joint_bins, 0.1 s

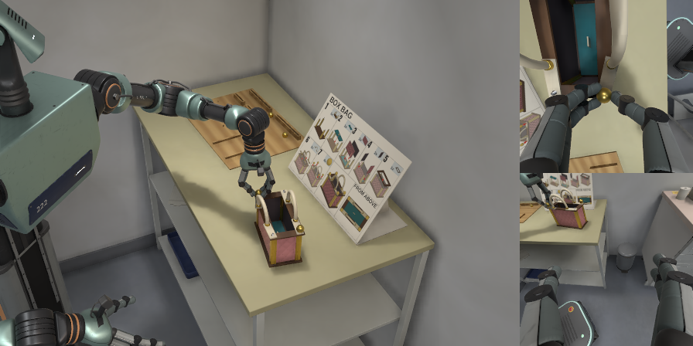R joints -21 46 136 70 -48 60, 412 -152 216, 50 71 -50, 82 -58 0, 126, tips 0 -75 146, 12 74 147, -12 74 147. L joints 0 59 108 61 -93 48, 430 443 136, 9 -5 -100, -84 -54 -5, 11, tips 0 14 144, 12 -15 147, -12 -14 146. Torso joints 804. Base. Camera 935 -774 1251, -30 73 -62, 92 39 1

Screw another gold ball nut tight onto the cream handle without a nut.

128 128 128 128 128 128 255 128 128 128 128 128 128 128 128 128 129 127 128 127 127 85 0 128 128 128 128 128 129 128 127 128 128 128 128 128
